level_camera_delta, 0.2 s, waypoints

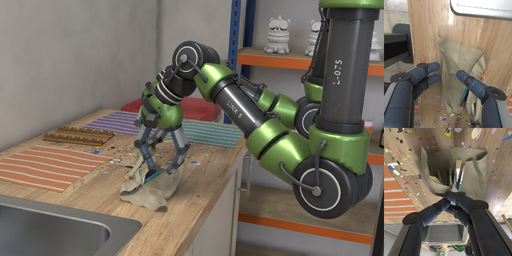R -90 338 1080, -14 93 -35, 95 3 -30, 0, tips 0 -4 143, 12 3 147, -12 -2 145. L -49 333 899, 2 100 0, -95 2 30, 28, tips 0 23 145, 12 -22 146, -12 -22 146. Base. Camera 1330, 1 27 96, 100 -5 0

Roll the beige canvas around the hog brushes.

R500501500502500500500t500519489i500481489m500486492 L496507498500500500501t500500500i500500500m500500500
